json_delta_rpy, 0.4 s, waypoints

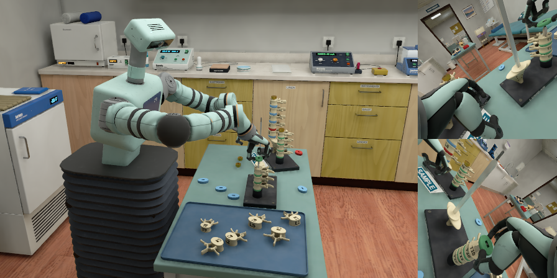R 552 -85 159, 0 -1 -100, 86 50 0, 15, tips 15 20 91, 15 58 92, 5 37 53. L 483 149 114, 0 -26 -96, -100 0 0, 26, tips 13 -13 91, 14 -66 92, 5 -37 62. Base. Camera 665 -1331 724, -21 91 -36, 97 22 -1

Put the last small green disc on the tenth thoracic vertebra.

{"right": {"position": {"x": 0.0, "y": 0.1, "z": -8.0}, "rotation": {"roll": 3.4, "pitch": 2.0, "yaw": 0.1}, "grip": 0.01, "thumb": {"thumb_x": 0.9, "thumb_y": 9.9, "thumb_z": -3.9}, "index": {"index_x": 0.7, "index_y": -9.3, "index_z": -3.2}, "middle": {"middle_x": 0.0, "middle_y": 0.0, "middle_z": -0.1}}, "left": {"position": {"x": -0.2, "y": 0.1, "z": 0.1}, "thumb": {"thumb_x": -0.1, "thumb_y": 0.1, "thumb_z": 0.0}, "index": {"index_x": 0.6, "index_y": 0.4, "index_z": 0.0}, "middle": {"middle_x": 0.0, "middle_y": 0.0, "middle_z": 0.1}}, "base": {"forward": -0.1, "left": -0.2, "turn_left": 0.0}}
